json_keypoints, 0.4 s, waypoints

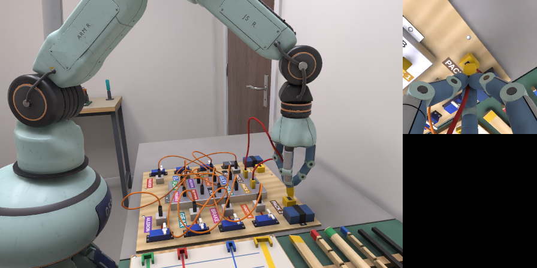R 504 -174 76, 0 0 -100, 34 -94 0, 3, tips 0 -11 148, 7 3 148, -8 4 147. Base. Camera 227 -670 367, 15 94 -31, 99 -17 -4
{"arm": {"points": [503.7, -174.1, 196.1, 500.3, -163.7, 76.1, 508.0, -184.9, 76.1], "thumb": [0.0, -10.8, 147.8], "index": [7.2, 2.9, 147.6], "middle": [-8.2, 4.3, 147.1]}, "base": [0.0, 0.0, 0.000]}

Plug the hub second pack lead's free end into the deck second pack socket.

{"arm": {"points": [504.0, -183.9, 197.6, 495.7, -176.5, 77.7, 510.7, -189.8, 77.5], "thumb": [0.0, -8.1, 146.7], "index": [6.6, 3.0, 146.7], "middle": [-7.5, 4.2, 146.2]}, "base": [0.0, 0.1, 0.000]}
